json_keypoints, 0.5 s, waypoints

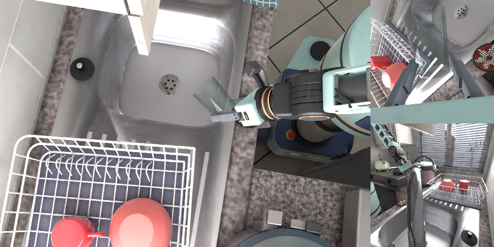R 254 -463 183, 0 -62 -78, -72 55 -43, 54. Camera 489 -505 988, -23 -4 -97, -17 98 0
{"arm": {"points": [254.0, -388.7, 277.3, 280.4, -483.3, 199.1, 227.2, -442.9, 167.3]}}

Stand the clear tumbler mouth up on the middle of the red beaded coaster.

{"arm": {"points": [206.7, -311.6, 180.1, 228.5, -378.2, 77.5, 165.9, -365.4, 75.8]}}
